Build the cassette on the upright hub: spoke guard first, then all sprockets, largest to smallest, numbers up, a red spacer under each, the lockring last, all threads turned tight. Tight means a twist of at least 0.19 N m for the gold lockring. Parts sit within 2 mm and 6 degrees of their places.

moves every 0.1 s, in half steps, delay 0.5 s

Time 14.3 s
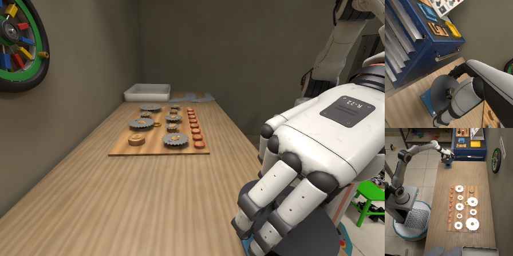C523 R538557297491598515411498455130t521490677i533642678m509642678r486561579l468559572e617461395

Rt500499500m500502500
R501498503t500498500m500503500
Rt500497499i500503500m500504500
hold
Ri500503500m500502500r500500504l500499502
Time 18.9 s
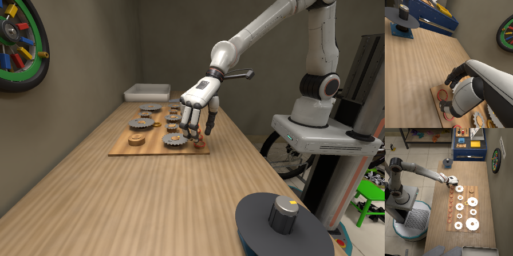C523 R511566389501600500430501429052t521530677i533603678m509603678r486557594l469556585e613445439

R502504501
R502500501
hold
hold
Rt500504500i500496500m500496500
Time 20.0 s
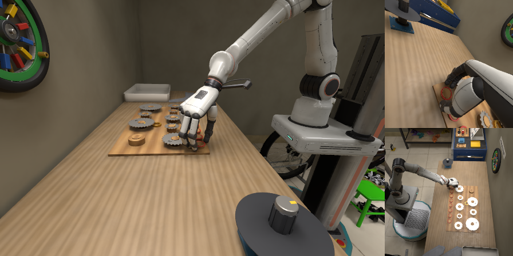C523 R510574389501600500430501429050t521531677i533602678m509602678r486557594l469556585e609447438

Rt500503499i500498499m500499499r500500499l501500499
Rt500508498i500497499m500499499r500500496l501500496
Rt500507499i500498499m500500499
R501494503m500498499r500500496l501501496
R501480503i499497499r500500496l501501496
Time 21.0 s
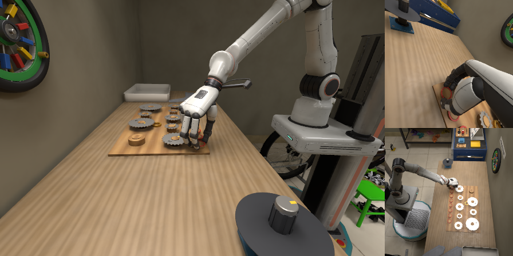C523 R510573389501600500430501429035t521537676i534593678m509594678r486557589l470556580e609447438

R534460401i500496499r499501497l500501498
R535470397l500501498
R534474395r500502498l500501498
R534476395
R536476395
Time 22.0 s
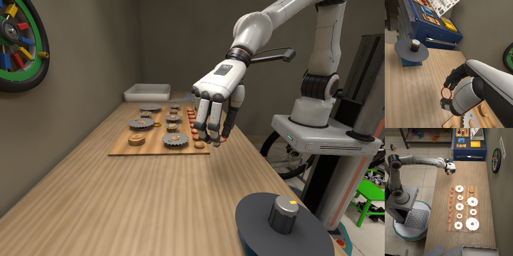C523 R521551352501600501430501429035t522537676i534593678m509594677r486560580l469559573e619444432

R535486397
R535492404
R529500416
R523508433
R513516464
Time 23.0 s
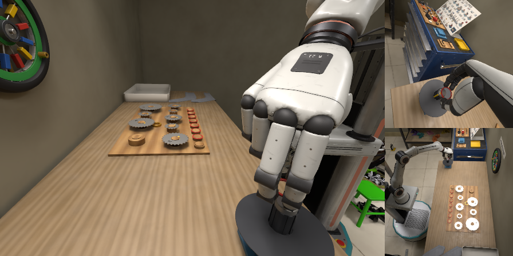C523 R537545300501600502430502429035t522537676i534593678m509594677r485561580l469559572e615453408

R501498503
R502500501
R501504503
R501510503
R501512503
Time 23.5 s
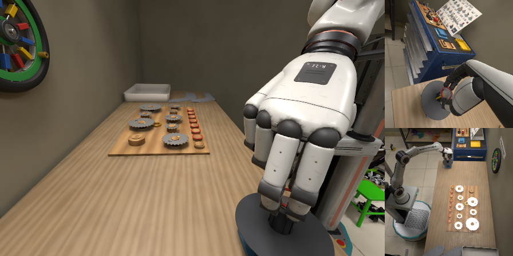C523 R537547299500600500430500429035t522537676i534593678m509594677r485561580l469559572e615454407

R501512503
hold
hold
hold
R501504503
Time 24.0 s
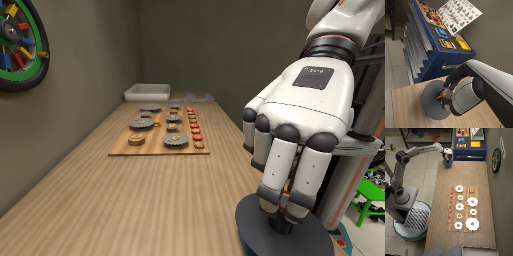C523 R537549299500600500430500429035t522537676i534593678m509594677r485561580l469559572e615454407

R501512503
R502520501
R502520501t501505499i499497499
R501520503t500502500i500499500m500499500
R501518503500500500500t500499500i500501500m500501500
R502512501t500499500i500501500m500502500
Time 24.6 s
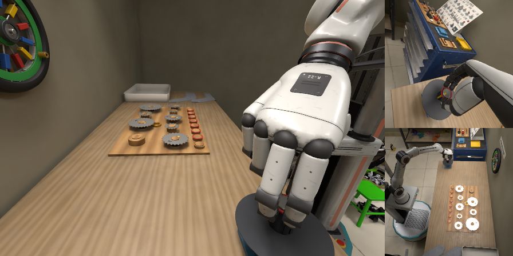C523 R537551299500600500430500429035t522537676i534593678m509594677r485561580l469559572e614454406

R502506501t500498500i500502500m500502500
Rt500498500i500503500m500503500
Rt500494500i500507500m500506500r500499502l500499502
Rt500489500i500513500m500511500r500500505l500500504
Rt500484500i500516500m500515500r500497508l500499505
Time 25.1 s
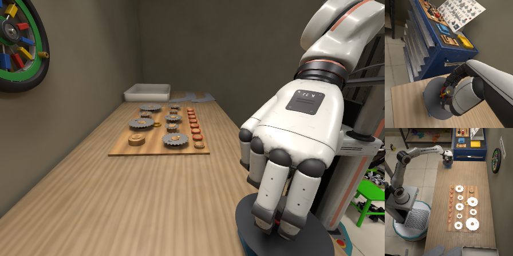C523 R537556299500600500430501429036t522536676i534593678m509595678r485561580l469559572e613456405

Rt500482500i500518500m500517500r500499504l502497508
Rt500482500i500517500m500518500r501496506
Rt500482500i500518500m500517500r501497505l501499503
Rt500482500i500517500m500517500l500500503
R501496503t500484500i499513500m500517500r500500503
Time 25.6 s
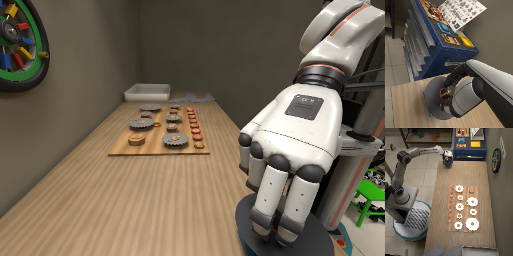C523 R537557299500600501430501429051t522530676i534602678m509602678r485560582l468559574e613456405

R501484503t500488500i499512500m500513500
R501470503i500508500r499501502
R501448503
R498436508
R485438537500502500500l501499500
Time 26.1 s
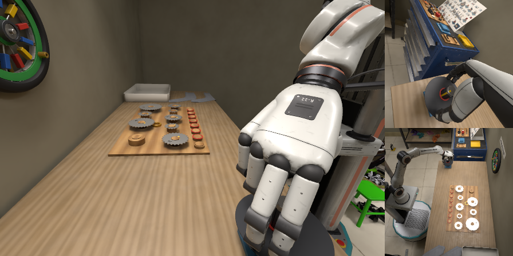C523 R537557299500600501430501429108t521501676i534631678m509630678r486556591l469556582e613456405

R468454571500504500500
R453476599500506500500
R445496616501508498500
R442508618501510498500
R441508620500510500500
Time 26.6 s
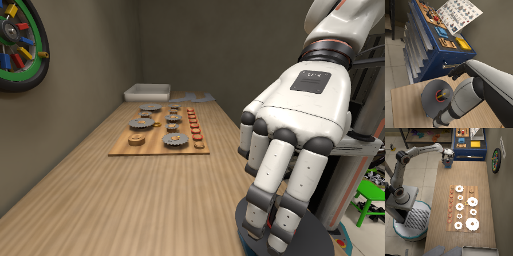C523 R537548299500600500430500429133t521489676i534644678m509643678r486557594l469556584e615454407

R442510623502510501500
R443510619502510501500
R443510621502512501500
R443510619503512499500
R443510619502512501500
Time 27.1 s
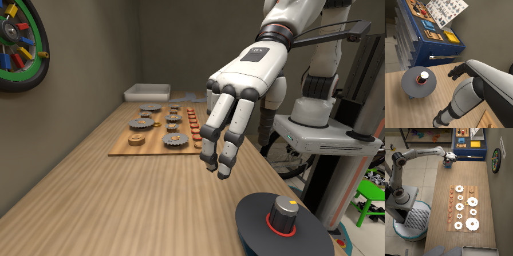C523 R525543325500600500425500434133t521489676i534644678m509643678r486557594l470555584e616447420

R443510621502512501500
R443510621502512501500
R443510619502512501500
R443510621502512501500
R443510619502512501500
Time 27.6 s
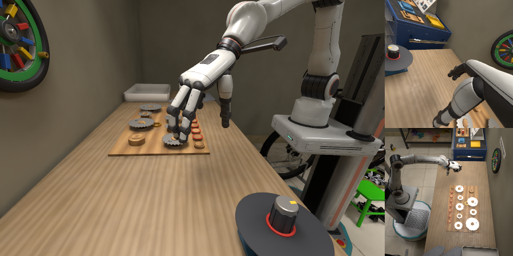C523 R509546358501600499419500441133t521489676i534644678m509643678r486557594l470555584e616445431

R443510621502512501500
R445510620502512501500
R444508622502512501500
R443508621502512501500
R443510619501512503500
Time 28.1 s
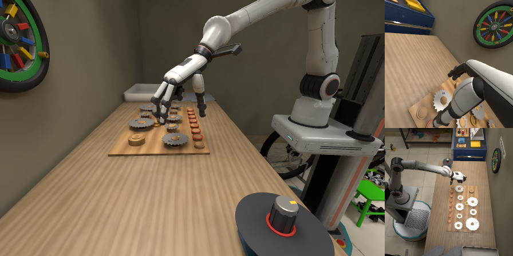C523 R493549390501600499413500451133t521489676i534644678m509643678r486557594l470555584e611445438

R444510617501512503500
R444508617502512501500
R444508617502512501500
R444510617503512504500
R443510619503512504500
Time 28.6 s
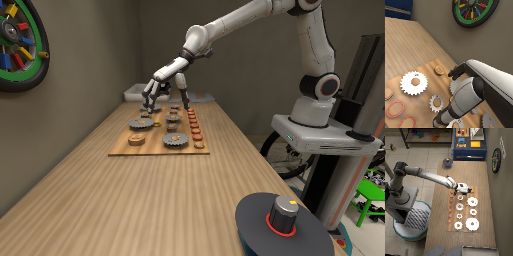C523 R477552423501600499408500461133t521489676i534644678m509643678r486557594l470555584e601450446

R444510617501512503500
R444510617501510503500
R450514611502510501500
R455518596501510503500
R464524576501508503500
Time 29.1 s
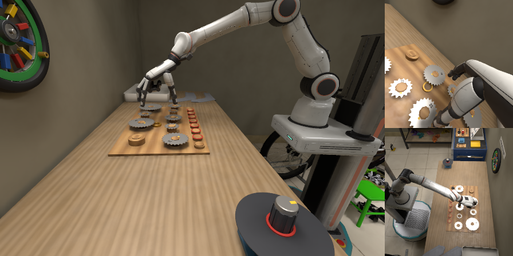C523 R462555455501600499404500471133t521489676i534644678m509643678r486557594l470555584e589458456

R475530552501506503500
R485530526
R494524508
R501512498
hold
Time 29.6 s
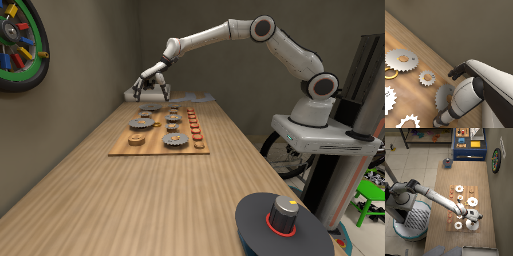C523 R447559486501600499402500480133t521489676i534644678m509643678r486557594l470555584e576475469

hold
hold
hold
hold
hold
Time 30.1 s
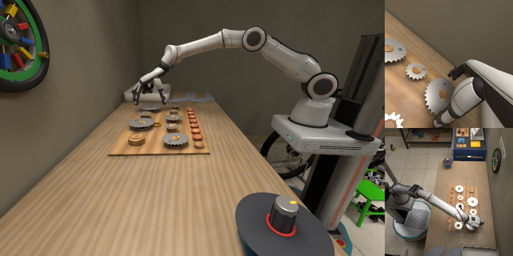C523 R443566494500600499402500483133t521489676i534644678m509643678r486557594l470555584e572483472

R502498496
hold
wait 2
R502508501
R502520501
R503522499
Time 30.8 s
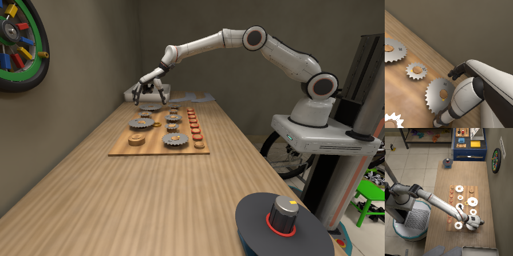C523 R443566493500600499402500483133t521489676i534644678m509643678r486557594l470555584e572482472

R501516498
R501508498
R503504499
R503500499
hold
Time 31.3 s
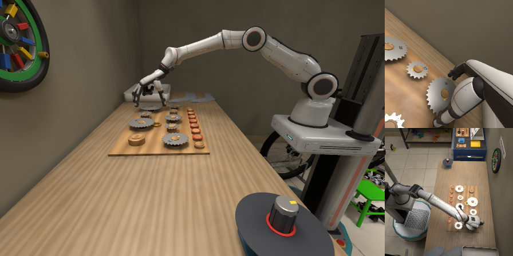C523 R443570493500600499402500483133t521489676i534644678m509643678r486557594l470555584e571483472

hold
Rt500503500i500498500m500497500
Rt500506500i500495500m500495500
Rm500495500
Rt500502500i500496500m500495500
Rt500504501i499500500m500499500r500500499
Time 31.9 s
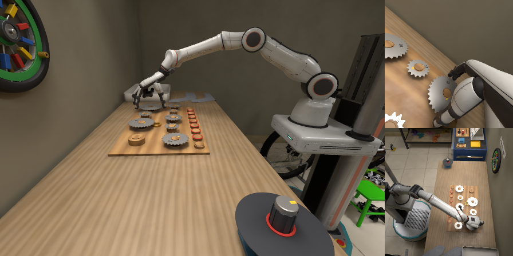C523 R443572493500600499402500483133t521489676i534644678m509643678r486557594l470555584e571483472

Rr500501497l500501497
Ri500501500r500500496
Ri500499501r500500496l501501497
Rr500501497l501500498
hold
hold
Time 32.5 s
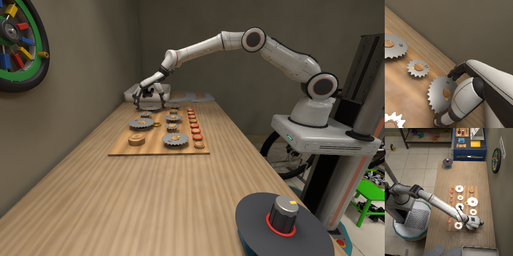C523 R443572493500600499402500483125t522492676i534639678m509639678r486557594l470555584e571484472

Rt499506501i500497500m500496500r500501498l500501498
Rt499509502i500495501m500494501r500501496l500501497
Rl501501497
R502496501t500510502r500501496l501501497
R502494501m500495500r500501496l500501497
R502492501l500501497
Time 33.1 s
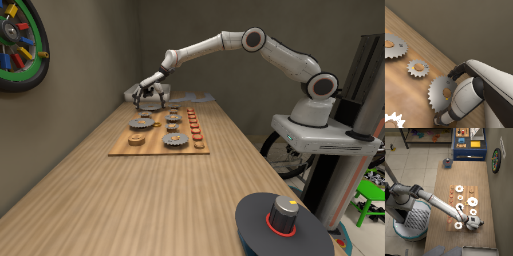C523 R443572493500600499402499483125t522494677i533641679m509640678r486558589l470556580e571483472

Rt500509501r499501497l500501497
hold
R503494499r499502498
hold
hold
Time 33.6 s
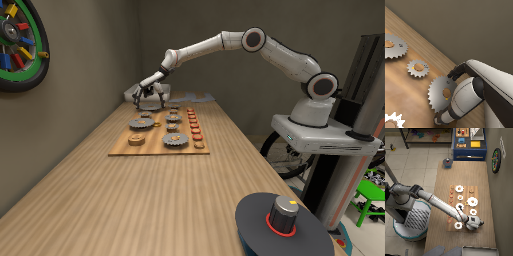C523 R443571493500600499402500483124t521494677i534640679m509639678r486559582l469558575e571484472

R503488499
R503474499
R504456495
R509448486500502500500
R519444465500504500500
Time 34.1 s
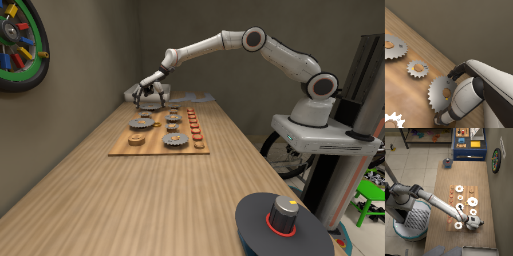C523 R443571493500600499402499483124t521494677i534640679m509639678r485561580l469559572e571483472

R532450438500504500500
R543464414502504501500
R551476396501506498500
R557484383501506498500
R560488378501504498500
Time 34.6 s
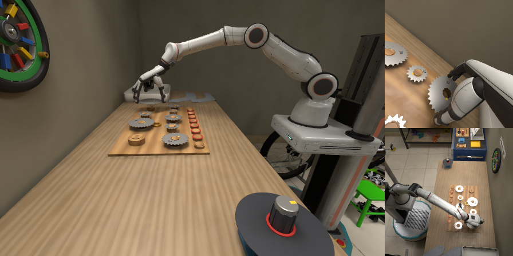C523 R444562491499600499401499484124t521494677i534640679m509639678r485561580l469559572e573480471

R563488377501504498500
R563486377499504497500
R564486375499504497500
R562488374499506497500
R562488374498506499500
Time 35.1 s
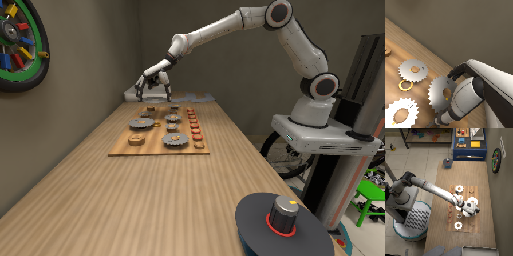C523 R457555465499600500401499489124t521494677i534640679m509639678r485561580l469559572e586461459

R563488377498506499500
R562488379499506497500
R562486374499506497500
R562486374499506497500
R563488377499506497500
